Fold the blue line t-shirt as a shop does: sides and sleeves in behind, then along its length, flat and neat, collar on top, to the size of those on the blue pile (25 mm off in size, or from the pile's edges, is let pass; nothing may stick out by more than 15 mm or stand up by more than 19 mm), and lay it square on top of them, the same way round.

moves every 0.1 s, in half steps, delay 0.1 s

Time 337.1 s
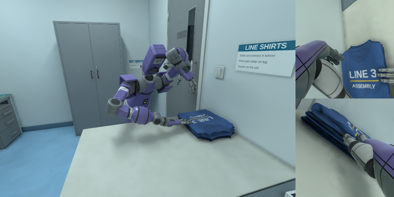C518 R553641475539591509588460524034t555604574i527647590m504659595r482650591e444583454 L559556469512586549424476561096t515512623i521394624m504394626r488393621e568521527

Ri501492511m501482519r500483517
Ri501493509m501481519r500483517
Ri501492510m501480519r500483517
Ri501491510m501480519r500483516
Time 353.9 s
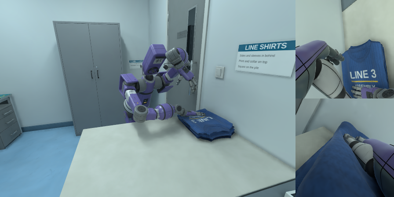C518 R590639508535593509590464526033t555604574i527646594m504658596r482648594e485599464 L559556469512586549424476561096t515512623i521394624m504394626r488393621e568521527

Rm502479521r501487513
Rt499500501i500486513m502479521r501487512
Rt500500501m502479520r501487512
Ri500487512m502478520
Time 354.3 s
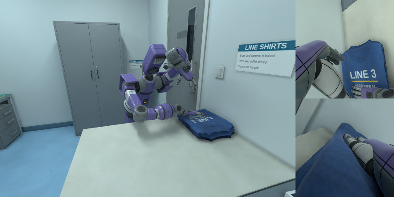C518 R590639508536593510589463526031t555604574i527643596m504656599r482645597e484599464 L559556469512586549424476561096t515512623i521394624m504394626r488393621e568521527

Rm502478520
Rt500500499m502478520
Rm502477520
hold
Rm502476521
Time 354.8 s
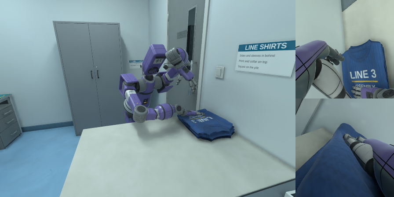C518 R590638508536593510589463526030t555604574i527643597m504655600r482644597e484600464 L559556469512586549424476561096t515512623i521394624m504394626r488393621e568521527

R491534498497502515500i500489511r501489511
R498526499500502510500m502476521
R504518501501500506500m502476520r501491510
R506512501501500504500i499491509
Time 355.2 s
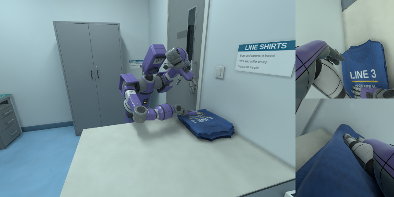C518 R591638508538592510588461526028t555604574i527641599m504653603r482642600e484601464 L559556469512586549425476561096t515512623i521394624m504394626r488393621e568521527

R504504501499500504500i499494506r501495505
R502492501i499497503m502483513
R500480500m502487510
R498468500i499499500m501491507r501501499
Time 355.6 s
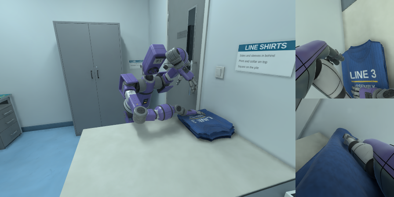C518 R592636508541591511587458525021t555604574i527635605m505644611r483636606e484601464 L559556469512586549425476561096t515512623i521394624m504394626r488393621e568521527

R498464500i499502498r500505495
R500464500i500506494m500498501r499507493
R500474500500500502500i500508492m500505496r499507493
R500488500i501506493m499512490r499505495
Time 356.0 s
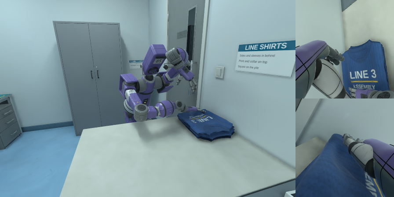C518 R592628508538592511588461526018t556604574i526638602m506636618r483641601e486595462 L559556469512586549425476561096t515512623i521394624m504394626r488393621e568521527

Ri500504496m499513489
Rm499511490
Rm499508492
R507502504e509496502
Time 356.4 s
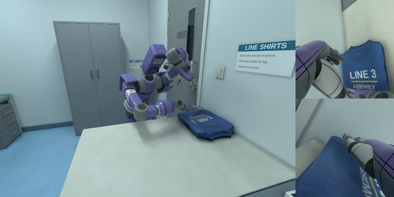C518 R592627508538592511588461526028t555604574i527644597m505650605r483645598e486595462 L559556469512586549425476561096t515512623i521394624m504394626r488393621e568521527

R518504508e518498506
R528504514e526502512
R533506517500500498500e531506517
R535506518e534506521
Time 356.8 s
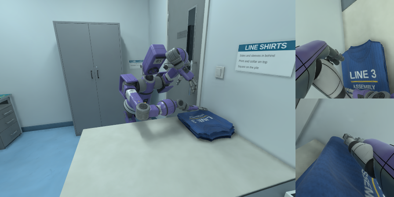C518 R596628510538592511588461526030t555604574i526644597m504654602r483645598e491595465 L559556469512586549425476561096t515512623i521394624m504394626r488393621e568521527

R535508518501500498500e532508521
R533506517e529506520
R528508514e525504517
R519510510
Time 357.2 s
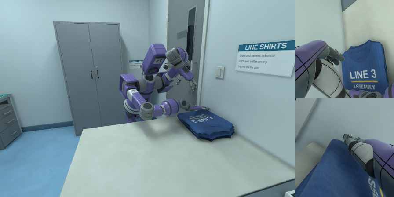C518 R603629514539592512588460525030t555604574i526644597m504654602r483645598e497596469 L559556469512586549425476561096t515512623i521394624m504394626r488393621e568521527

R507516504
R500522500
R500524500
R500524500
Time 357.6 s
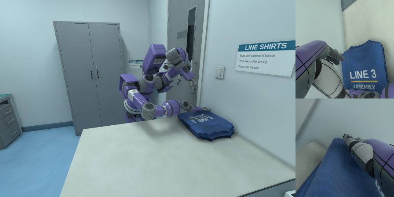C518 R605633515539591511588460525030t555604574i526644597m504654602r483645598e498598470 L559556469512586549425476561096t515512623i521394624m504394626r488393621e568521527

R500524500
R500524498
R500524500
R496522499499500502500
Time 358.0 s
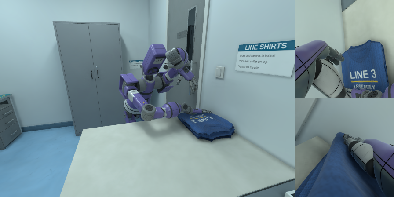C518 R605637515539591511588459525030t555604574i526644597m504654601r483645597e498601471 L559556469512586549425476561096t515512623i521394624m504394626r488393621e568521527

R491518498498500507500t500500501m500499501r500499500
R489520497497500511500
R489522497497500511500i501498501m501498502r500497502
R486526495495502514500t501499502m501497503r500496504
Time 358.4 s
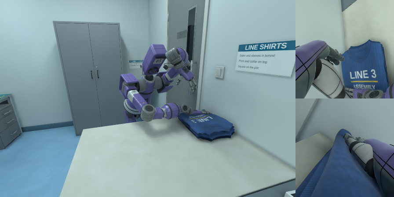C518 R604640515537592511588461526031t555605573i526646594m504655600r482648593e497601471 L559556469512586549424476561096t515512623i521394624m504394626r488393621e568521527

R486530493496502515500i501496504m501496505r500495506
R486530495495500514500i501494507r500494508
R488530495t502497503i501493508m501494508r500493509
Ri501492510m501492510r500491511
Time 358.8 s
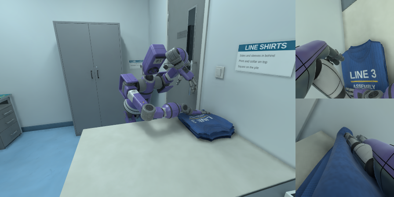C518 R603640515534593510590464526032t555606572i526648591m504658596r482650590e497600471 L559556469512586549424476561096t515512623i521394624m504394626r488393621e568521527

Rt502497504i501491511m501491511r501489513
Rt502497505i501490512m501490511r501488514
Rt502497505i501489512m501490511r501487514
Rt501496505i501489512m501489511r501487514
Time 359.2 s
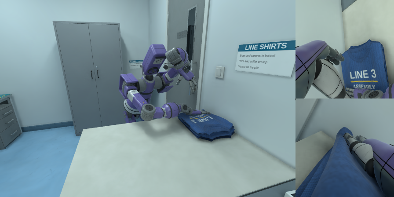C518 R603640514535593510590464526032t555605573i527647592m504657598r482649592e497600470 L559556469512586549424476561096t515512623i521394624m504394626r488393621e568521527

Rt503496505i501489512m501490511r501487514
Rt502497504i501489512m501490511r501487514
Ri501489512r501487514
Ri501489512m501490510r501486514
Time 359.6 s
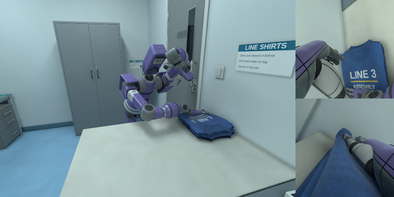C518 R603639515536593510589463526031t556603575i527645595m504654601r482647595e497600470 L559556469512586549424476561096t515512623i521394624m504394626r488393621e568521527

Ri501488512
Rr501486514
Rt501498502r501486514
Rr501486514
R493532498497502511500i501488512r501485514
R500524498499502506500t501499501
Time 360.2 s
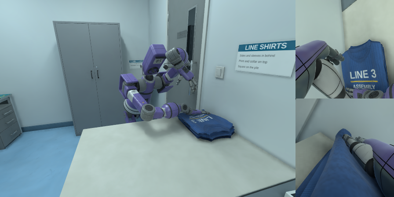C518 R603639515536593510589462526030t556603575i527644596m505653602r482646596e497600470 L559556469512586549424476561096t515512623i521394624m504394626r488393621e568521527

R504516499500500502500
R508510500500500500500m500493507
R506500501500500502500i500491507m500495505
R502488501t499500500i500494505m499498502r500491507
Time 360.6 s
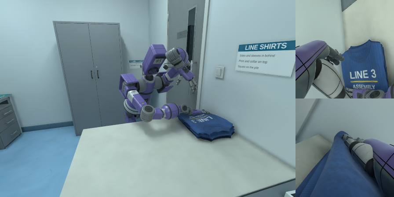C518 R605638515541590511587457525026t557602576i528639602m505648607r483641602e496602471 L559556469512586549425476561096t515512623i521394624m504394626r488393621e568521527

R500476500t499501499i500497502m499501500r500495505e510472491
R498464500i499500500m499504496r499498502e510466489
R498460500t500501498i499504497m500506494r500501499e506470490
R500460500i499507494m500505494r499507493e504476493
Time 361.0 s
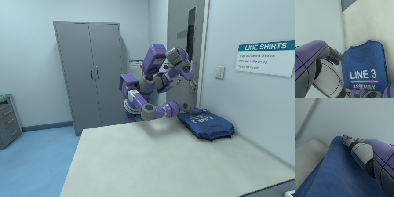C518 R605632515539591511588459525023t556603575i527635605m504649607r483635608e498597469 L559556469512586549425476561096t515512623i521394624m504394626r488393621e568521527

R500476500i500507493r500508492e503486495
Ri500505494r500508492e501492498
Rm500501499
hold
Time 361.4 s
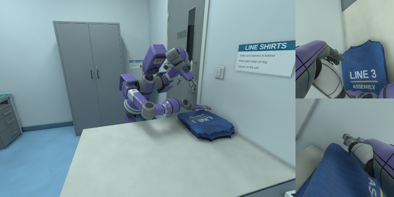C518 R605628515539591511588460525029t556604574i527642598m504653602r482643599e498595469 L559556469512586549425476561096t515512623i521394624m504394626r488393621e568521527

R500500500r500501499
R491498496
R477494489
R463490484
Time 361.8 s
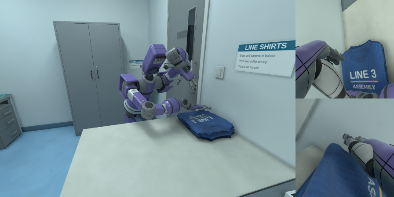C518 R603627514539591511588459525030t556604574i527643597m504654602r482645597e496595468 L559556469512586549425476561096t515512623i521394624m504394626r488393621e568521527

R456488480
R451490477
R446490474500500500500
R440490473
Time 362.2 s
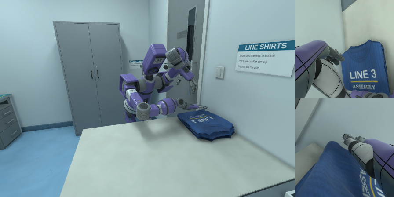C518 R593625509539591511588459525030t556604574i527643597m504654602r482645597e486595462 L559556469512586549425476561096t515512623i521394624m504394626r488393621e568521527

R436490472e438486472
R431490472e432482473
R428492468e424482475
R424492465e417480479
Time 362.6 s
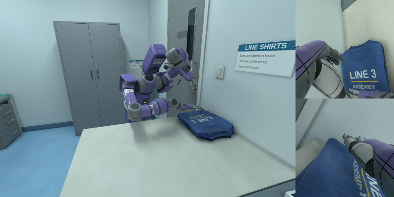C518 R580623504539591511588459525030t556604574i527643597m504654602r482645597e476593458 L559556469512586549425476561096t515512623i521394624m504394626r488393621e568521527

R424496465e416478484
R419498462e409476489
R417500463500500500500e402476495
R417500463e404474503
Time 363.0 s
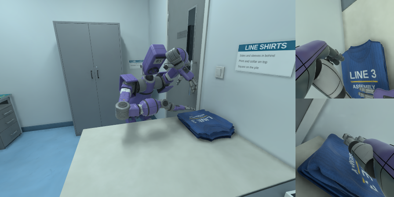C518 R563622496540591511588459525030t556604574i527643597m504654602r482645597e457589454 L559556469512586549425476561096t515512623i521394624m504394626r488393621e568521527

R417502463500502500500e403466507
R419502462e404462513
R419502462
R421502464502500500500
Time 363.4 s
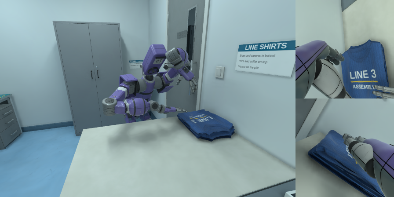C518 R543622487540591510588458524030t556604574i527643597m504654602r482645597e431580457 L559556469512586549425476561096t515512623i521394624m504394626r488393621e568521527

R426504467
R430504468
R435504471
R442506475500500500500
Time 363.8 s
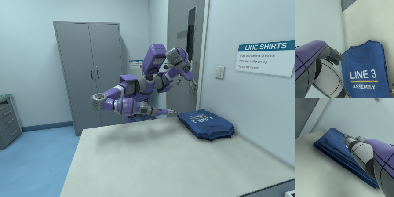C518 R528623480541591511587458524030t556604574i527643597m504654602r482645597e415576465 L559556469512586549425476561096t515512623i521394624m504394626r488393621e568521527

R449506477
R465504484
hold
R498500499
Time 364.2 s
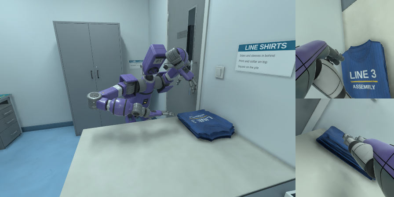C518 R521624477541590511587457523030t556604574i527643597m504654602r482645597e409576469 L559556469512586549425476561096t515512623i521394624m504394626r488393621e568521527

hold
hold
L508500506
L520500514
L532500523e531492525
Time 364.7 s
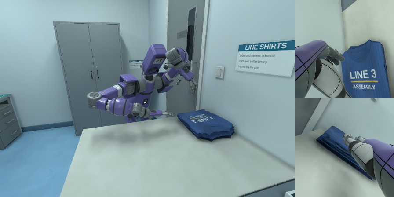C518 R521623477541591511587458524030t556604574i527643597m504654602r482645597e409576470 L560556470512586549425476561096t515512623i521394624m504394626r488393621e570521528

L540500527e536490530
L542500529
L542500529
L540500527
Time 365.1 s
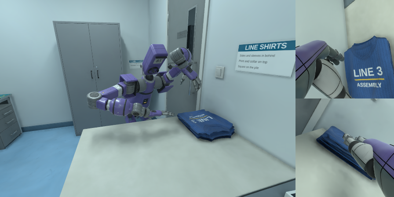C518 R521623477541591511587458524030t556604574i527643597m504654602r482645597e409576470 L567556474512587549424476561096t515512623i521394624m504394626r488393621e576520533

L532500523
L522500515
hold
hold
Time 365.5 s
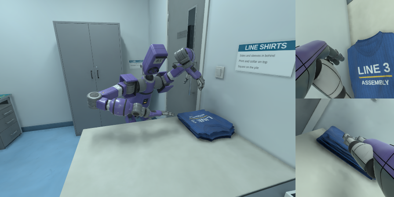C518 R521623477541591511587458524030t556604574i527643597m504654602r482645597e409576470 L575556479512587549425476561096t515512623i521394624m504394626r488393621e582520538

hold
R493490487 L500500500
R486476475
R479466464
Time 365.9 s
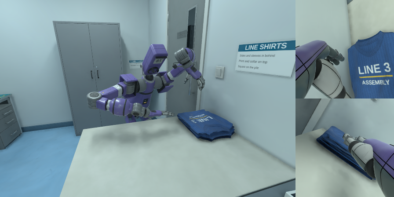C518 R520623476541591511587458524030t556604574i527643597m504654602r482645597e408575470 L575556479512586549425476561096t515512623i521394624m504394626r488393621e582520538

R476460461
R475458459
R477458456
R478464462
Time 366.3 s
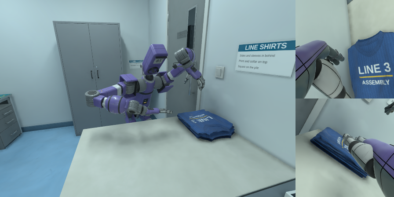C518 R515614467541591511587458524030t556604574i527643597m504654602r482645597e404572473 L575556479512586549424476561096t515512623i521394624m504394626r488393621e582520538

R482472469
R489484482
hold
hold
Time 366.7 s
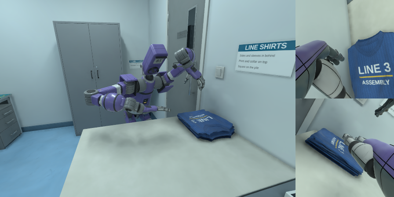C518 R512609461541591511587457524030t556604574i527643597m504654602r482645597e403571474 L575556479512586549424476561096t515512623i521394624m504394626r488393621e582520538

hold
Rt503498501i500499502
Rt518481512i498491511m500493507r500498502
Rt521453530i497480518m500481515r502489510
Rt500424545i495472522m500467520r504476519
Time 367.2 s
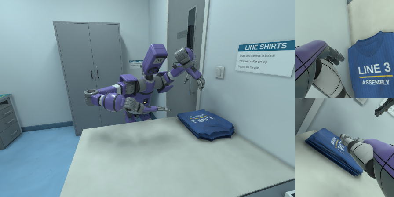C518 R512609461541591511587458524038t572587585i525635606m504646609r483642600e403571474 L575556479512586549425476561096t515512623i521394624m504394626r488393621e582520538

Rt457409541i496473517m500467516r504469520
Rt445426523i498482509m500475509r503478513
Rt456456506m500484504r502484507
Rt480479497m500491501
